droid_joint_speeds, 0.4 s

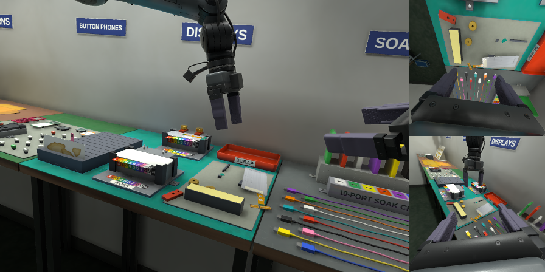R joints -66 48 -24 143 9 6 154, 173 -89 250, 69 68 -26, 72 -58 38, 94. L joints 65 49 -82 118 -73 -10 52, 368 142 192, -5 -29 -96, 98 -20 1, 86. Torso joints 593. Base. Camera -270 28 316, 93 26 -25, 29 -95 10

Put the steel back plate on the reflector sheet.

[0.00, 0.00, 0.00, 0.00, 0.00, 0.00, 0.00, 0.00, 0.24, -0.37, -0.39, -0.38, 0.04, 0.05, -0.58, 0.10, -0.001, 0.000, 0.000, 0.000]
